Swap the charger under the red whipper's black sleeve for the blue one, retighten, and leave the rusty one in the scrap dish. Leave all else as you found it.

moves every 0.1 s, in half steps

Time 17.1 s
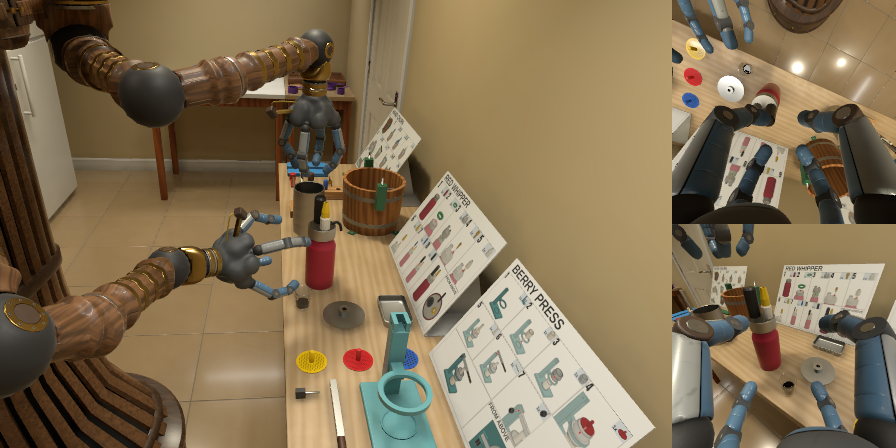C528 R476647494572524565532572438135t500423679i577500679m500577679r423500679e411591351 L489610540500600500404500529060t500540679i540500679m500460679r460500679e420551464

R498542582484486504500e580490571 L509502473500524500500
R499536574486488501500e567490566 L507504474500524500500
R498524550489490500500e545490547 L505504481499516498500
R497510520 L501500493499506498500
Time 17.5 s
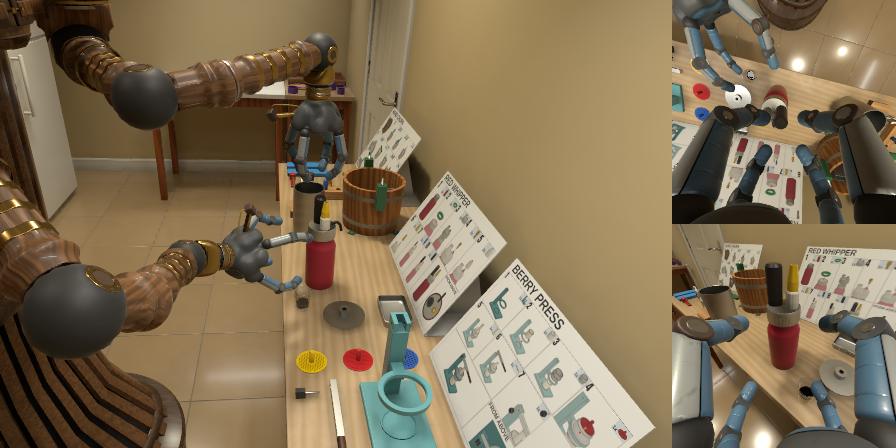C528 R476654508567530568536567435135t500423679i577500679m500577679r423500679e425590365 L491611535500600500409500543060t500540679i540500679m500460679r460500679e417552462

hold
L496498501
hold
hold
hold
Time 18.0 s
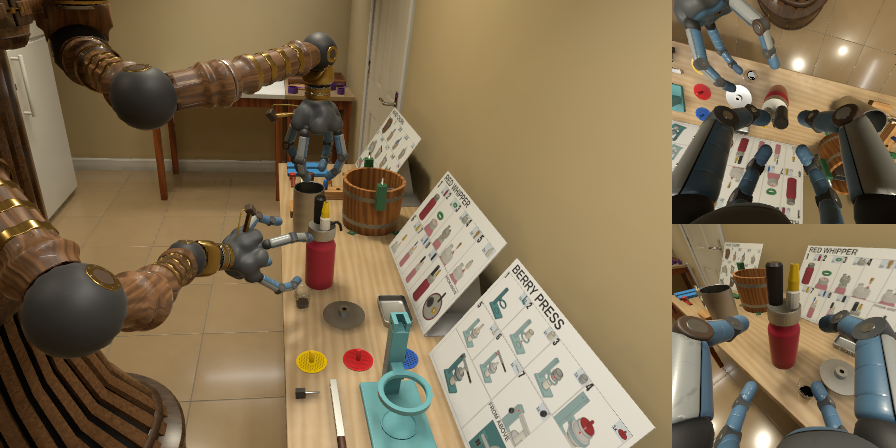C528 R476655508566531568536567435135t500423679i577500679m500577679r423500679e426589366 L491611534501600500410500543060t500540679i540500679m500460679r460500679e417552462

R500498504 L495498504
L495498504
hold
hold
